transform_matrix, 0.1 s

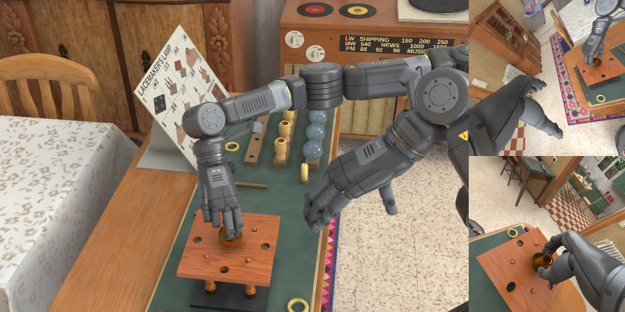R 566 15 194, 0 0 -100, -20 98 0, 31, tips 15 24 124, 24 70 125, 6 70 125, -10 40 66, -22 39 60. L 380 246 432, 0 0 -100, -100 0 0, 96, tips 15 12 123, 21 -106 124, 4 -106 125, -13 -107 122, -28 -104 102. Base. Camera 545 818 994, 0 -79 -61, -100 4 -6
right matrix: -0.980 -0.198 -0.003 0.566 -0.198 0.980 0.003 0.015 0.002 0.004 -1.000 0.194; gripper: 0.031; thumb: 0.015 0.024 0.124; index: 0.024 0.070 0.125; middle: 0.006 0.070 0.125; ring: -0.010 0.040 0.066; little: -0.022 0.039 0.060
left matrix: 0.000 -1.000 0.000 0.380 -1.000 0.000 0.000 0.246 0.000 0.000 -1.000 0.432; gripper: 0.096; thumb: 0.015 0.012 0.123; index: 0.021 -0.106 0.124; middle: 0.004 -0.106 0.125; ring: -0.013 -0.107 0.122; little: -0.028 -0.104 0.102
base: 0.000 0.000 0.000

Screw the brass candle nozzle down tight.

right matrix: -0.980 -0.197 -0.002 0.567 -0.197 0.980 0.002 0.015 0.002 0.002 -1.000 0.194; gripper: 0.024; thumb: 0.015 0.028 0.124; index: 0.024 0.067 0.125; middle: 0.006 0.065 0.125; little: -0.021 0.039 0.060
left matrix: 0.001 -1.000 0.000 0.380 -1.000 -0.001 0.000 0.246 0.000 0.000 -1.000 0.432
